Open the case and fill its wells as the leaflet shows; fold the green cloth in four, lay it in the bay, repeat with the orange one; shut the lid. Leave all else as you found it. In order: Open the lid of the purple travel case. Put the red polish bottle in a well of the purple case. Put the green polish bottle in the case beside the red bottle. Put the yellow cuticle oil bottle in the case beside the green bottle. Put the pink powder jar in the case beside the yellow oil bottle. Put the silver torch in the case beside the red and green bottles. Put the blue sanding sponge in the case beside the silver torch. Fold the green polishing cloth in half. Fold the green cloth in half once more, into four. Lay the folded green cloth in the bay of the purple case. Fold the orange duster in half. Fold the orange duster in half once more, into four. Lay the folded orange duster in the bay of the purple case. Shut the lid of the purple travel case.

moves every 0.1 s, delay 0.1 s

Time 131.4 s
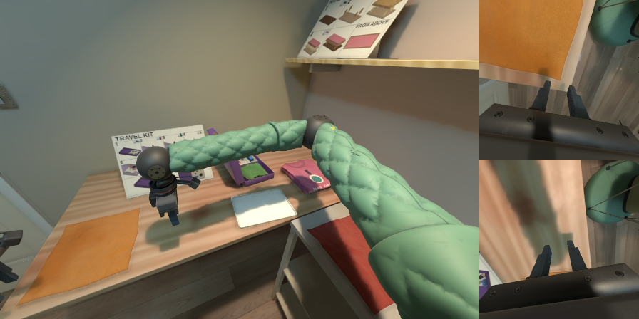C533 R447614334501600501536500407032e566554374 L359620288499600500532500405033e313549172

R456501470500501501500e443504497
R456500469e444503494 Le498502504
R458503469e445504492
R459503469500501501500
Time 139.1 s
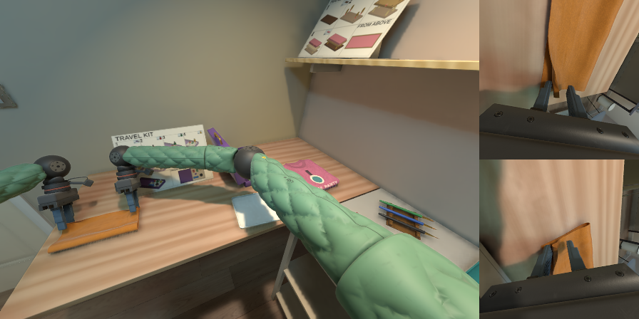C533 R394632358516587453529450418030e511578363 L343632339516587453528450418030e307570242

R515471510501500500540 L498480507502513496500
R530467509502500501540 L498480506503516496510
R543473503503500501540e537488514 L499482503504517496500
R551480497503500501500e547493514 L500484501504518496500
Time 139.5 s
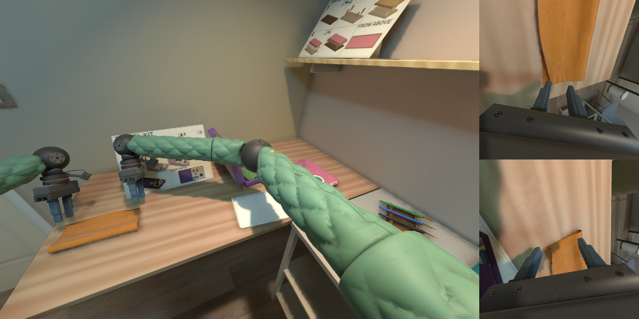C533 R402621362516588455529452417070e517573365 L342625342512588453508452413039e307569244

R555485494503500501500e549495513 L500487498504518496500
R555487494503500501500e550497510 L501489496504518496500e500496502
R554488493503500501500e548496508 L501492495504517495500
R555487493503500501500e550496505 L501492495504517495500e499498497
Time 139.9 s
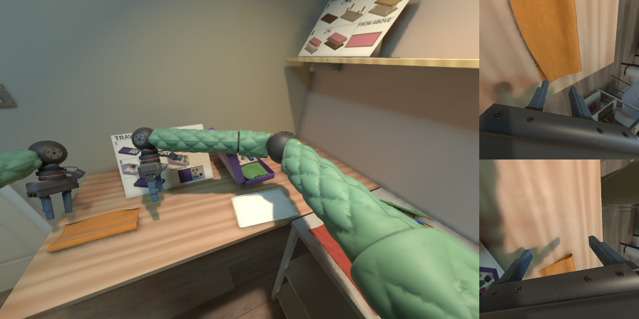C533 R421615360514590459530457415110e540568371 L342620341506589456485457411040e306567243

R555488493503499501500e549496503 L502493494504518496500
R555487494503500501500 L503492493505518496500
R556489493503500501500 L504494489505517496500
R555487494504500501500 L504494487506516496500
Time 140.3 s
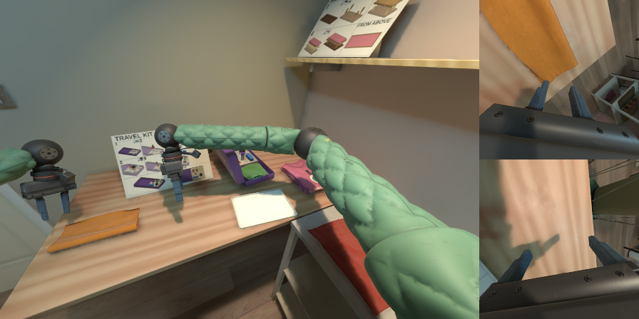C533 R447610357512593464531462413110e564565373 L342618339501592462456466417040e305566239

R554488494505500501500e551494494 L504496486506516496500
R555488494505500502500e552492492 L503498487507516496500
R555489494506499502500e553492489 L503499491508516497500e499500486
R556491494506499502500e553496486 L503501494508516497500e499499487
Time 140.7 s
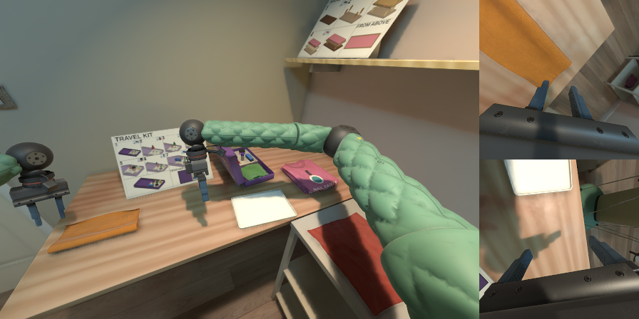C533 R470605355509595472532470410110e587561371 L343617334498596471436476427040e304563231

R554488494507500502500e552493484 L503499497509516497500
R555491494507500502500e553496481 L502502497509516497500
R554490494507500502500e553496478 L502500497509516497500
R555490494507500502500e554497474 L502500497509516497500
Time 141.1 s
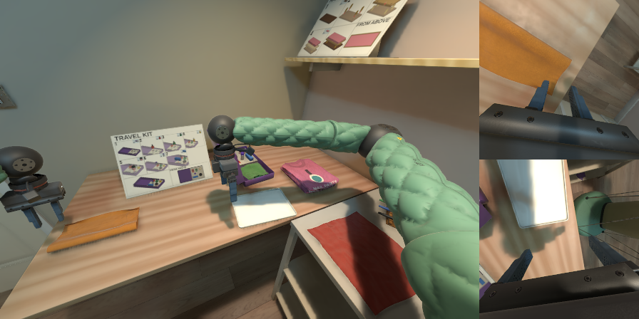C533 R492602353506598482533481408110e612559363 L343618333497599484419488442040e303563223

R555493494507500502500e554498470 L503501496508516497500e500500494
R554493495507500502500e554498467 L503501496508515497500e500498487
R554493495507500502500e554499463 L503500495507513498500
R554495494507500502500e553499459 L503502492505509498500
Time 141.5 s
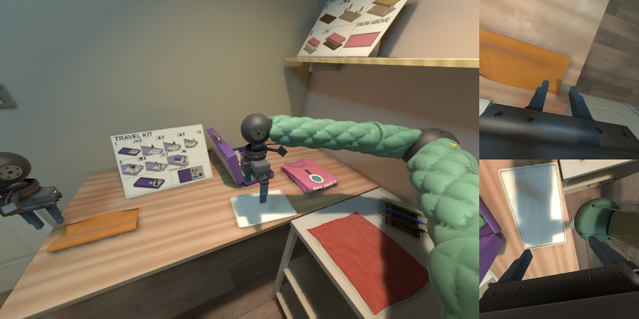C533 R512599351503600491534491406110e636557349 L344618332499600495409497460040e303560215

R547501495505499502500 L504501494503505499500
R538506497503500501500
R526509498501500500500
R517508499501500500500
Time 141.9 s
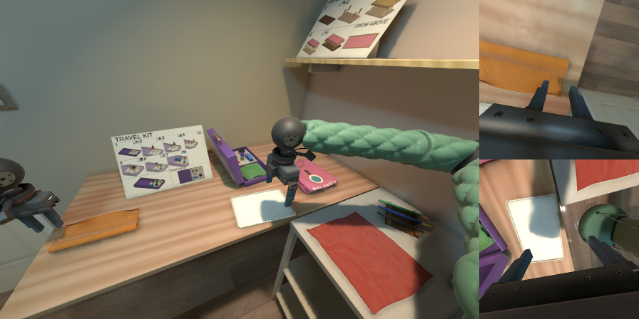C533 R533601349500600499534499406110e655558333 L344620330500600500405500468040e303560211

R508504499 L500499500
hold
hold
R501499499
hold
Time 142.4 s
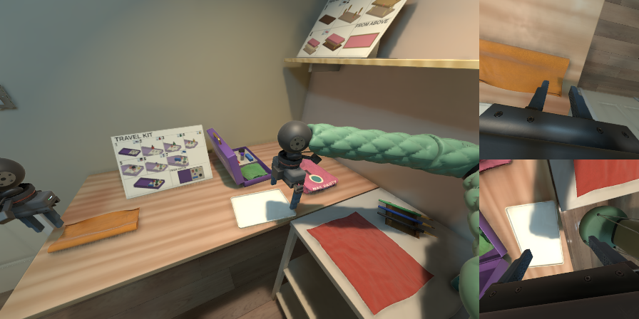C533 R536602349500600500534500406110e660559328 L344620330500600500405500468040e303560211

hold
R501499499 L501507501
L501516503500499500500
L500524505
L500527506500499500500
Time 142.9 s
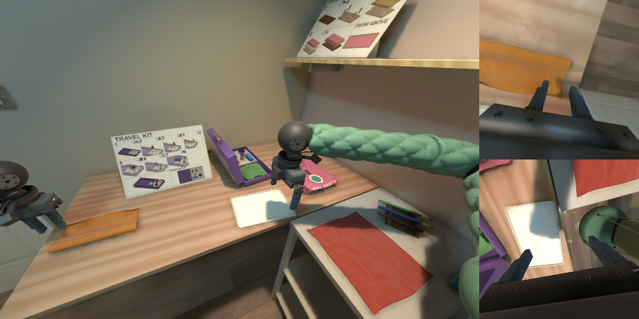C533 R536602349500600500534500406110e660559328 L344622331500600500405500467040e303560212

L501525503
L501520501
L501515500
L501511500
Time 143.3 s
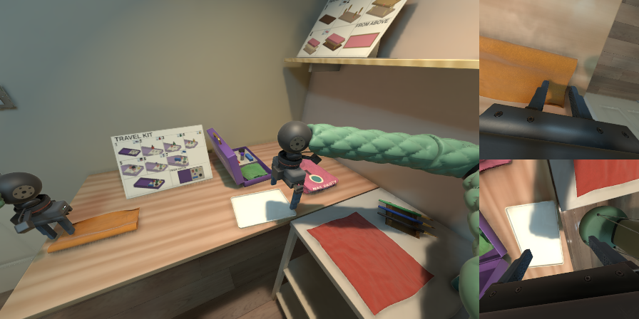C533 R536602349500600500534500406110e660559328 L344635333500600500406500466040e303562214

L501506499
hold
hold
L501503500499500501488
